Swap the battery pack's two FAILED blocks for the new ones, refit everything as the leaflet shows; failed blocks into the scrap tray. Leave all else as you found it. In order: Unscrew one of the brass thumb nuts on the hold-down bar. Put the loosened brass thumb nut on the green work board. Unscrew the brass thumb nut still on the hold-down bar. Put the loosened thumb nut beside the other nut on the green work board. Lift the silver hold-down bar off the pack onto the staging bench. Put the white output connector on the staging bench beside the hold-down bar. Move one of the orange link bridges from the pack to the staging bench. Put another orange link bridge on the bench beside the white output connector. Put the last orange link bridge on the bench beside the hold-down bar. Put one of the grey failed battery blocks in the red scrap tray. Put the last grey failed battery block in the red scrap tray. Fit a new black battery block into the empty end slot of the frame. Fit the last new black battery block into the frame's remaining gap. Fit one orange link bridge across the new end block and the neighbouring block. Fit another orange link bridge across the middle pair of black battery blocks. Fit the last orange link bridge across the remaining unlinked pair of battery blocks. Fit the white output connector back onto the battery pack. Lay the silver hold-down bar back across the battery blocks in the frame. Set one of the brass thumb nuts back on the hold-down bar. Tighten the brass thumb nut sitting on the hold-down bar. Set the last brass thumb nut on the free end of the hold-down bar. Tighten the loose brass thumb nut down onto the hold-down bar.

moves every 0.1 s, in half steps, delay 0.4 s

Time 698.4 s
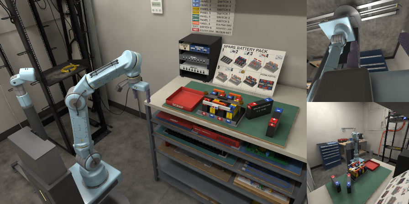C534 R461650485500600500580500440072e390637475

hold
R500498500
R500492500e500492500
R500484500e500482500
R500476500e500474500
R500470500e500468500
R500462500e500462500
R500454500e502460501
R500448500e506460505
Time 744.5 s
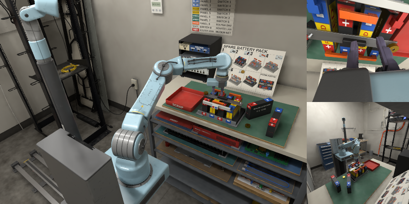C534 R576675518500600500406500535033e496625501

R466508533500582500500
R473508527500566500500
R481506519500544500500
R490502509500526500500
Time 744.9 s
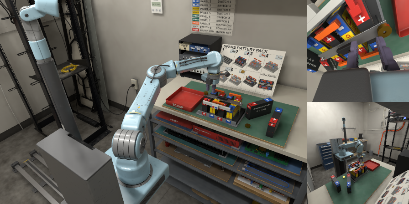C534 R567675527500600500452501588033e488633507

hold
hold
hold
R500514500
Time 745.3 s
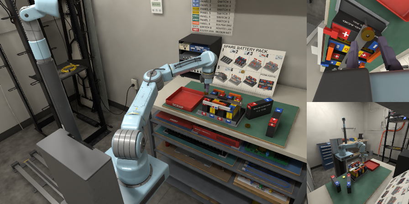C534 R561676533500600500500500600036e484640510

R501528502e497528505
R502534506
R502530506
R501516502
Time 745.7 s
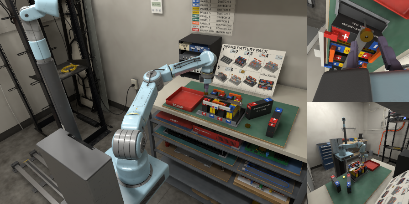C534 R560676533499600500504500600036e484640510

R499506502502500499463
R500500500
hold
hold
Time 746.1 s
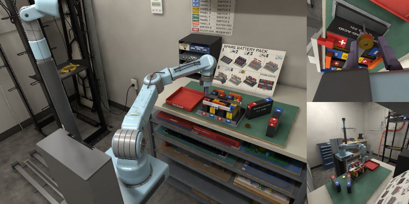C534 R561682534500600499504501600036e484646511

hold
hold
R501498498500496500500
R504498499500474500500
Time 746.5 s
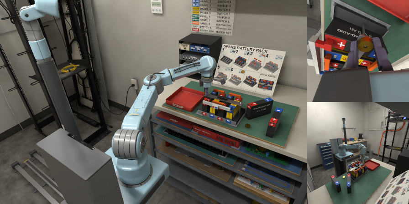C534 R560683534500600500504500600027e483646511

R506498500500446500500
R509498501500418500500
R511498503500396500500
R510498505500388500500e515464489
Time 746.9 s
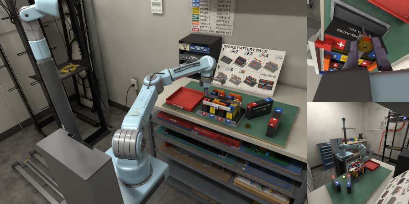C534 R561683534500600500503500600026e483646511

R509498508498386501500
R507498510498386501500
R505498511501386502500
R501498510501386502500e512468486
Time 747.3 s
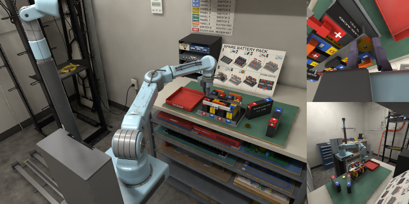C534 R562683535500600500448500586026e485639510

R499498511501388502500e510472486
R497498509498388501500e510470486
R494498508498386501500e510470486
R492498507499388502500e508472485
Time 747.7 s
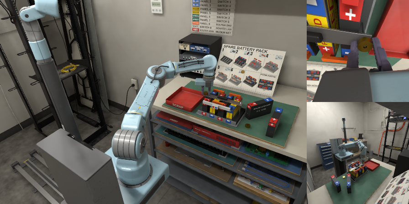C534 R564683537500600500401500516026e488632506

R489498505499386502500
R489498504498388501500
R489498499498386501500
R489498497498386501500
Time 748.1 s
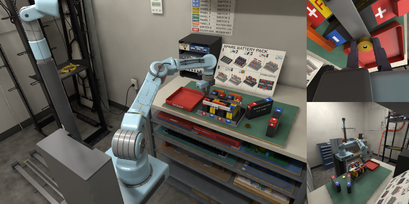C534 R563683540501600500417501445026e490625504

R490498495498386501500e507468481
R491498490498386501500e507470481
R493498490498386501500e509468476
R494498487498386501500e513470475
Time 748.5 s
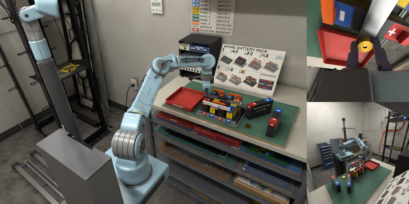C534 R561683541500600500498501400026e491618500

R498496486500388500500e516470472
R500498485500388500500e520472471
R504498484500386500500e524474470
R505498484500386500500e527478471
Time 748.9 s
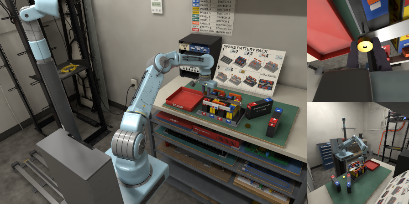C534 R558683540500600500575500434026e493611495

R508498485500386500500e529482470
R510498486500386500500e530486470
R513498488500388500500e531492472
R516498491500390500500e532496474
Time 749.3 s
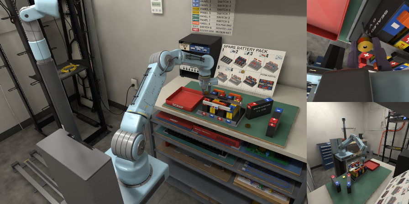C534 R557683538500600500599500513026e497605489

R517498493500394500500
R515498495500410500500
R511498496500432500500
R510498497500460500500
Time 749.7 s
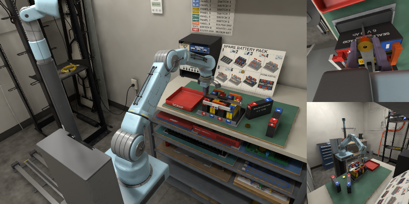C534 R558683535500600500554500584026e503602483

hold
hold
R503498497500502500510
hold
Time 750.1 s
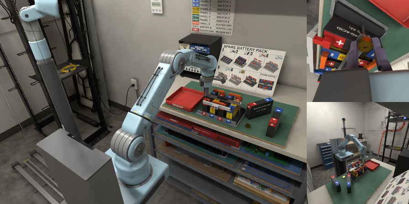C534 R560683535500600500489500599026e509602479

hold
hold
R500500500500504500500
R497500497500524500500
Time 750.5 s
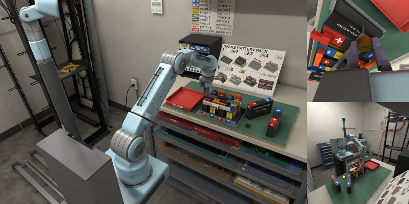C534 R561683535500600500482500598027e510602479

R492500494500552500500
R487500498500580500500
R484500503500602500500e466498525
R485502507498610501500e461504531
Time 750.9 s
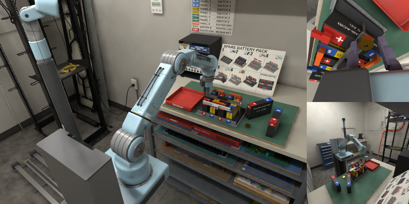C534 R561683534500600500484500599036e510602479

R486502510498612501500
R490500514499612498500
R491500513499612498500
R494500514500614500500
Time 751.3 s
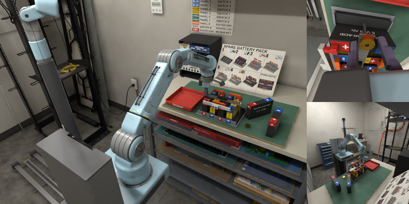C534 R559683534500600501539500592036e505601481

R501500516500616500500e475528533
R503500518500618500500e475532535
R505500517500618500500e480534531
R509500514500616500500e485534527
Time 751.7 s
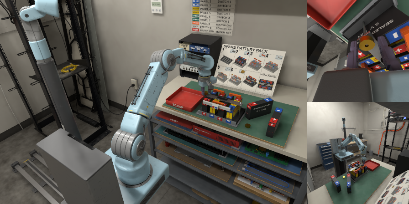C534 R556683536500600500595500532036e498603488

R512502511500618500500e489538526
R513502509500618500500
R516500505500618500500
R517500501500618500500
